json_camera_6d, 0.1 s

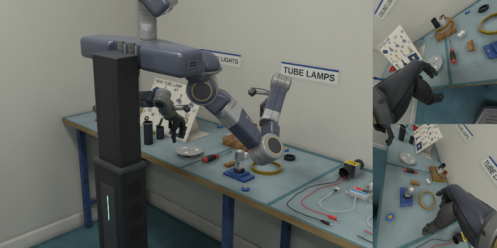R 324 7 1876, 1 95 32, -12 -32 94, 69, tips 15 -12 123, 15 101 125, 6 43 74, -10 40 66, -22 39 59. L -38 61 2053, 0 95 31, -43 29 -86, 52, tips 14 -13 124, 23 -80 126, 6 -80 126, -10 -41 66, -22 -40 59. Base. Camera 858, 0 -95 -31
{"right": {"position": [0.324, 0.007, 1.876], "rotation": [-0.992, 0.049, -0.114, -0.124, -0.315, 0.941], "gripper": 0.069, "thumb": [0.015, -0.012, 0.123], "index": [0.015, 0.101, 0.125], "middle": [0.006, 0.043, 0.074], "ring": [-0.010, 0.040, 0.066], "little": [-0.022, 0.039, 0.059]}, "left": {"position": [-0.038, 0.061, 2.053], "rotation": [0.905, 0.131, -0.406, -0.426, 0.286, -0.858], "gripper": 0.052, "thumb": [0.014, -0.013, 0.124], "index": [0.023, -0.080, 0.126], "middle": [0.006, -0.080, 0.126], "ring": [-0.010, -0.041, 0.066], "little": [-0.022, -0.040, 0.059]}, "base": [0.000, 0.000, 0.000]}

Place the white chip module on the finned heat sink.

{"right": {"position": [0.325, 0.008, 1.877], "rotation": [-0.992, 0.049, -0.114, -0.124, -0.315, 0.941], "gripper": 0.070, "thumb": [0.015, -0.012, 0.123], "index": [0.015, 0.105, 0.124], "middle": [0.006, 0.043, 0.074], "ring": [-0.010, 0.040, 0.066], "little": [-0.021, 0.039, 0.059]}, "left": {"position": [-0.037, 0.061, 2.054], "rotation": [0.905, 0.129, -0.406, -0.426, 0.285, -0.859], "gripper": 0.051, "thumb": [0.015, -0.013, 0.124], "index": [0.024, -0.080, 0.126], "middle": [0.006, -0.080, 0.126], "ring": [-0.010, -0.041, 0.066], "little": [-0.021, -0.040, 0.059]}, "base": [0.014, 0.030, 0.032]}
